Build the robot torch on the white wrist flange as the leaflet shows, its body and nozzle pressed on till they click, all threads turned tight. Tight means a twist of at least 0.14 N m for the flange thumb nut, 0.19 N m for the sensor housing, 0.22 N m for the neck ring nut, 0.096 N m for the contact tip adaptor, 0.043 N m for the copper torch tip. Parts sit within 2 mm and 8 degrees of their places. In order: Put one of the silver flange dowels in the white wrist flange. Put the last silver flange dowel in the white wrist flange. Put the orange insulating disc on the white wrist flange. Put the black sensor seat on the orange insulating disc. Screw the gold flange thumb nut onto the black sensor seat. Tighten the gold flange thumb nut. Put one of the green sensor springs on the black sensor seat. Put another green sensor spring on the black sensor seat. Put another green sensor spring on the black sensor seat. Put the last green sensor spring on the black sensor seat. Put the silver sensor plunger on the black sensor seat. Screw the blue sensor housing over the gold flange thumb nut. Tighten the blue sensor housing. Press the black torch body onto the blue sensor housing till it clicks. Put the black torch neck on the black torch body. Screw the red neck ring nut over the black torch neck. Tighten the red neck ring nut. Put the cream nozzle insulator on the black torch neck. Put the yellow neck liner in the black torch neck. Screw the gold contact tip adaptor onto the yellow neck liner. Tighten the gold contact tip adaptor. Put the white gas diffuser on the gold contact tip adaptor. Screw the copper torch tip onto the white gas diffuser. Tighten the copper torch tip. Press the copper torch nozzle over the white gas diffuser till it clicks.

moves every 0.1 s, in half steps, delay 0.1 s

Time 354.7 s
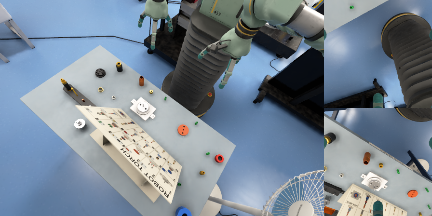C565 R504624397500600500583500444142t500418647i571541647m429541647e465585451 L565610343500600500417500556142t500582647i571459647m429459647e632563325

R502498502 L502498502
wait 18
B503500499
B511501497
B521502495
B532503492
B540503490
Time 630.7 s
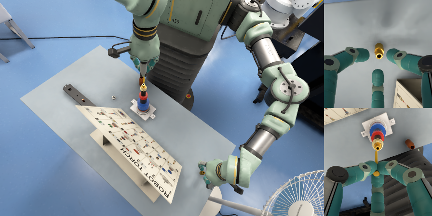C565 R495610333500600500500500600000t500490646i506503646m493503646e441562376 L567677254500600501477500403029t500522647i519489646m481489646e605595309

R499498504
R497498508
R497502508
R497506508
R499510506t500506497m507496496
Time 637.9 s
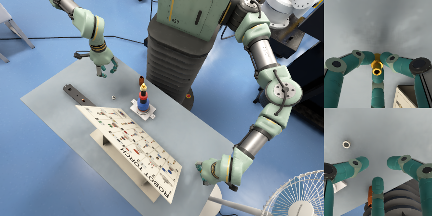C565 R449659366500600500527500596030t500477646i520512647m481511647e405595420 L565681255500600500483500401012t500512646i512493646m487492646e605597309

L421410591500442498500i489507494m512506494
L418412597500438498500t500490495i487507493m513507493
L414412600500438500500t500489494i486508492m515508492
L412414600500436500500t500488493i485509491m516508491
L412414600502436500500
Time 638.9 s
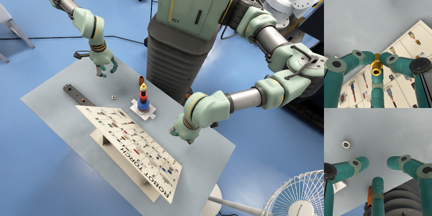C565 R449659366500600500527500596030t500477646i520512647m481511647e405595420 L534651289500600500554500416011t500511646i512493646m487492646e598574311

L409422605500436502500
L411424604502438502500
L409426605502438502500e414454523
L411428604502438500500e409458526
L411432604500438500500e405460530
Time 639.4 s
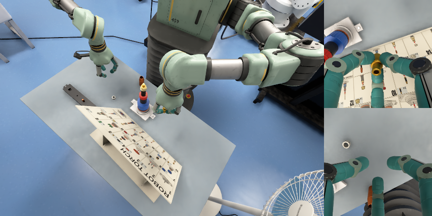C565 R449659366500600500527500596030t500477646i520512647m481511647e405595420 L515635310500600500586500449011t500511646i512493646m487492646e585565314

L416440598500442500500e409468532
L423452589500448500500
L439474572500458502500
L455492556500468502500
L474502534500480502500
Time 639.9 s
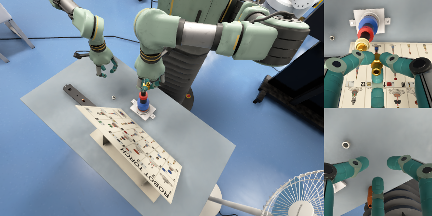C565 R449659366500600500527500596030t500477646i520512647m481511647e405595420 L498624329500600500599500483011t500511646i512493646m487492646e568558320

L488504518i484508490m515509491
hold
hold
hold
hold
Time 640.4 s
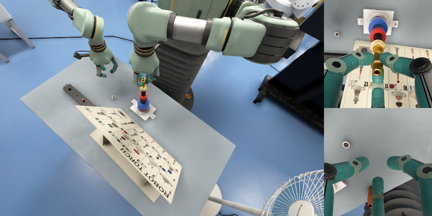C565 R449659366500600500527500596030t500477646i520512647m481511647e405595420 L495625333500600500600500492011t500511646i511492646m487492646e564559321

Li486510491m516508491
hold
L506498501
hold
hold
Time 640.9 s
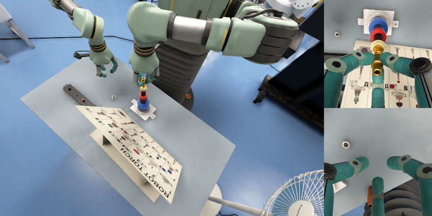C565 R449659366500600500527500596030t500477646i520512647m481511647e405595420 L495625333500600500600500492011t500512646i511492646m487492646e564559321

hold
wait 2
L504502501
L504504501m517507491
L504510501
L502510502
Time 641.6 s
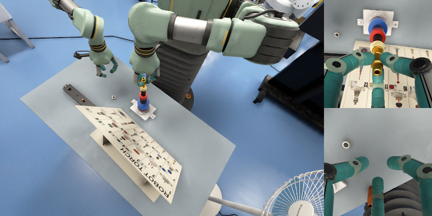C565 R449659366500600500527500596030t500477646i520512647m481511647e405595420 L495625333500600500600500492011t500512646i511492646m487492646e565559320

L502512502
L502512502500500500500
L502512502
L504510501
L504508501
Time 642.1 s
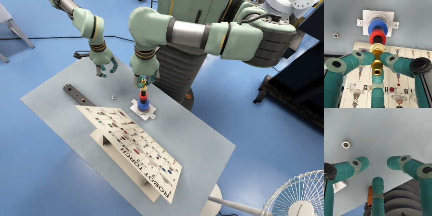C565 R449659366500600500527500596030t500477646i520512647m481511647e405595420 L495628333500600500600500492011t500512646i511493646m487492646e564561320

L504508501
L504506501
L502506502
hold
hold
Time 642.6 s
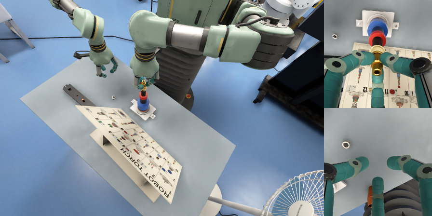C565 R449659366500600500527500596030t500477646i520512647m481511647e405595420 L495630333500600500600500492011t500512646i511493646m487492646e564562319

L504498501
hold
hold
L502498502
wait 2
L502498500500546500500t499489495i486511491m517508490
L504498499500592500500t499489494m518509489
L502498500500632500500t499489494i485511490
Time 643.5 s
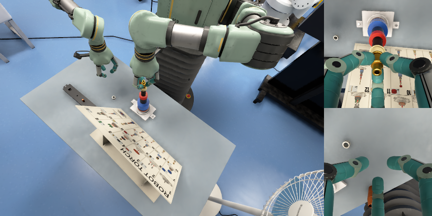C565 R449659366500600500527500596030t500477646i520512647m481511647e405595420 L495630333500600500599500489011t500512646i511493646m487492646e564562320

L502498500500650500500t499488494
L502498498500656500500t499488494
L502498500500658500500
L502498500500658500500
L500498500500658500500
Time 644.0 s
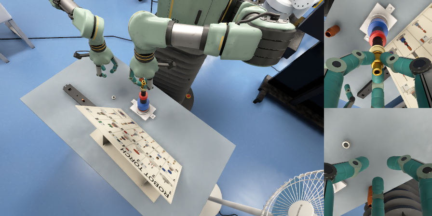C565 R449659366500600500527500596030t500477646i520512647m481511647e405595420 L495630332500600500541500409011t500512646i512493646m487492645e564560320

L500498500500658500500
L500498502500658500500
L500498502500658500500
L500498502500658500500
L500498502500658500500
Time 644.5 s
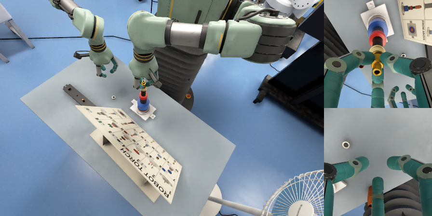C565 R449659366500600500527500596030t500477646i520512647m481511647e405595420 L495630332500600500442500419011t500512646i512493646m487492645e563559321

L501498504500658500500
L501498504500658502500
L502498504500658502500
L502498504500658500500
L504498503500658500500
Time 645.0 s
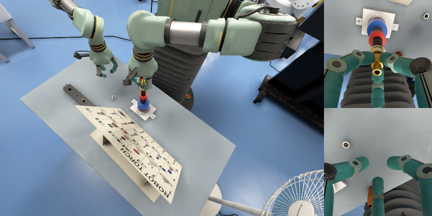C565 R449659366500600500527500596030t500477646i520512647m481511647e405595420 L494630332500600500400500509011t500512646i512493646m487492645e563558322

L504498503500658500500
L505498505500658500500
L504498503500658500500
L504498503500658500500
L504500503500658500500
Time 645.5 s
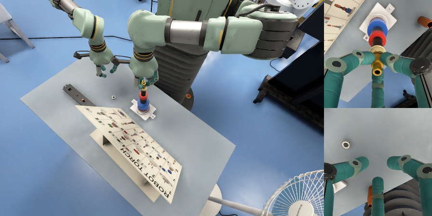C565 R449659366500600500527500596030t500477646i520512647m481511647e405595420 L495630333500600500458500591011t500512646i512493646m487492645e563557322

L506500503500658500500
L506498501500658500500
L506498501500658500500
L506498499500658500500
L504500499500650500500
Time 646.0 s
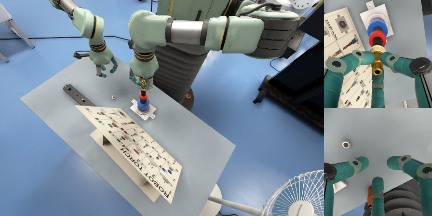C565 R449659366500600500527500596030t500477646i520512647m481511647e405595420 L495630333500600500557500582011t500512646i512493646m487492645e563557322

L504498499500612500500
L504498501
L504498501500530500500
hold
hold
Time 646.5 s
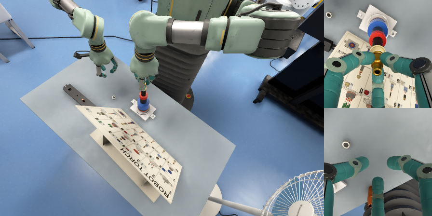C565 R449659366500600500527500596030t500477646i520512647m481511647e405595420 L495630333500600500593500536011t500512646i512493646m487492645e564557322

hold
hold
L502498500500496500500t499491495i488508493m513506493
L500498500500486500500t500497499i496503498m505502498
L500500500500450500500t500501500i501500500m499500500
L500500500500410500500t500502500i502499500m498499500
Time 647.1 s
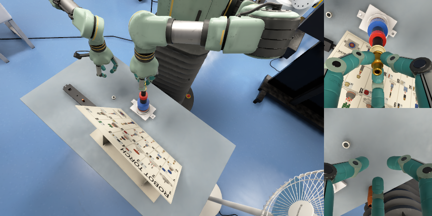C565 R449659366500600500527500596030t500477646i520512647m481511647e405595420 L495630333500600500592500539012t500513646i512493646m487492646e564557322

L502500500500376500500t500503500i502498500m497499500
L502498500500360500500t500503500i502498500m497499500
L502498502500354500500m498499500
L502496502500354500500t500503500m501500500
L502498502500352500500t500503500i502499500m500500501
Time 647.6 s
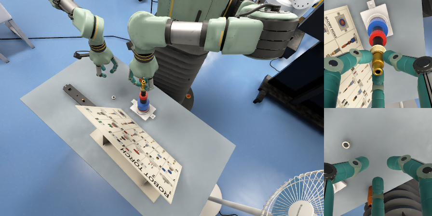C565 R449659366500600500527500596030t500477646i520512647m481511647e405595420 L495630333500600500536500593020t500517646i515491646m483491646e563557322

L502498502500352500500
L502498502498352500500
L504496501498352500500m499500500
L504496501498352500500
L504496501500352500500
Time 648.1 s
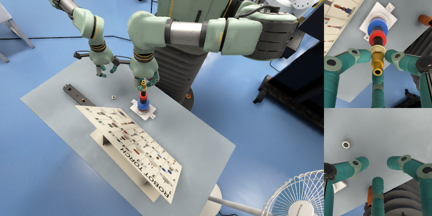C565 R449659366500600500527500596030t500477646i520512647m481511647e405595420 L495630333500600500451500587023t500519647i517490646m483490647e563558322

L502498502500352502500
L502498502500352500500
L502498502500352500500
L502498502500352500500
L502498502500352500500
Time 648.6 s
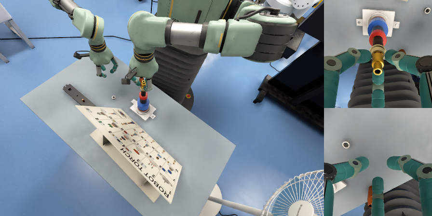C565 R449659366500600500527500596030t500477646i520512647m481511647e405595420 L495630333500600500400500508023t500519646i517490646m483490647e563558321

L504498501498352500500
L504498501498352500500
L504498501500352500500
L502498502500352500500
L502498502500352500500
